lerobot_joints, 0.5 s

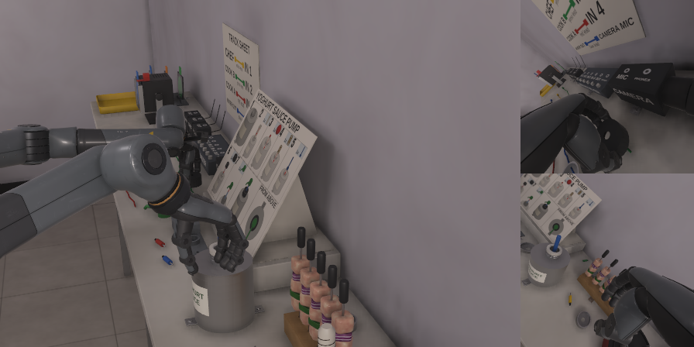R joints 74 101 -57 125 94 -61 31, 547 -266 1072, 0 1 -100, 95 31 0, 33, tips 17 22 124, 26 71 125, 6 71 125, -15 72 121. L joints 42 69 -41 68 42 -76 78, 632 614 873, 0 0 -100, -36 -93 0, 49, tips 16 -14 123, 27 -80 125, 6 -79 124, -15 -73 121. Torso joints 574. Camera 417 -1247 1600, 20 91 -36, 97 -23 -3
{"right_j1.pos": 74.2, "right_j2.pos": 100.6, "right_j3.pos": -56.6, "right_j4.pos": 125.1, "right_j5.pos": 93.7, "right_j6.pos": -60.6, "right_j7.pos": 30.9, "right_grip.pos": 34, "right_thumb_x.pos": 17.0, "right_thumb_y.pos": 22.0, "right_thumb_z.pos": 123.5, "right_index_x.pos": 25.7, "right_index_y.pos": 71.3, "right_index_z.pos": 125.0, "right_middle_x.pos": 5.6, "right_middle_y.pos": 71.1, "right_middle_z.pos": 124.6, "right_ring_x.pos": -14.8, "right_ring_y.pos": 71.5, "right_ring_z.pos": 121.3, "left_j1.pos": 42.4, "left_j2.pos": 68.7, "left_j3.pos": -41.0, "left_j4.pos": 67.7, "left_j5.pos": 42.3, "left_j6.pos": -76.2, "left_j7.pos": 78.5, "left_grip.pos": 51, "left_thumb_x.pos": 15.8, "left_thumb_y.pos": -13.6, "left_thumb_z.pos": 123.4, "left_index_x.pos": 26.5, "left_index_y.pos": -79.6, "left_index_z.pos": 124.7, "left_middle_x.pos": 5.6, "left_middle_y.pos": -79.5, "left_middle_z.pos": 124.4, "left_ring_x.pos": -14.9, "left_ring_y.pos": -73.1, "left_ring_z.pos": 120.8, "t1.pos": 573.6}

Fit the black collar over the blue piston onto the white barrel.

{"right_j1.pos": 74.2, "right_j2.pos": 100.6, "right_j3.pos": -56.6, "right_j4.pos": 125.0, "right_j5.pos": 93.8, "right_j6.pos": -60.7, "right_j7.pos": 30.9, "right_grip.pos": 34, "right_thumb_x.pos": 17.0, "right_thumb_y.pos": 22.1, "right_thumb_z.pos": 123.5, "right_index_x.pos": 26.2, "right_index_y.pos": 71.4, "right_index_z.pos": 124.9, "right_middle_x.pos": 5.6, "right_middle_y.pos": 71.1, "right_middle_z.pos": 124.6, "right_ring_x.pos": -14.8, "right_ring_y.pos": 71.6, "right_ring_z.pos": 121.3, "left_j1.pos": 48.9, "left_j2.pos": 72.5, "left_j3.pos": -38.8, "left_j4.pos": 80.7, "left_j5.pos": 44.8, "left_j6.pos": -93.0, "left_j7.pos": 83.5, "left_grip.pos": 36, "left_thumb_x.pos": 20.0, "left_thumb_y.pos": -46.3, "left_thumb_z.pos": 115.4, "left_index_x.pos": 24.5, "left_index_y.pos": -57.8, "left_index_z.pos": 120.0, "left_middle_x.pos": 5.6, "left_middle_y.pos": -67.7, "left_middle_z.pos": 121.6, "left_ring_x.pos": -15.0, "left_ring_y.pos": -72.5, "left_ring_z.pos": 120.8, "t1.pos": 572.9}
